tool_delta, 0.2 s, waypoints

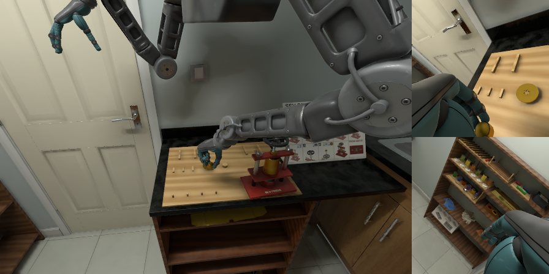R -427 63 694, 0 100 0, -94 0 -34, 96, tips 15 -12 123, 21 106 124, 4 106 125, -13 107 122. L 10 465 574, 1 100 0, 79 0 -62, 18, tips 15 -30 124, 24 -63 126, 7 -63 125, -10 -43 56. Base. Camera 1465, -1 51 86, 100 2 0

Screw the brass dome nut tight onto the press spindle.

R500500500500500500500 L532534463500499467485t501484495i498509497m500507497 B500500500
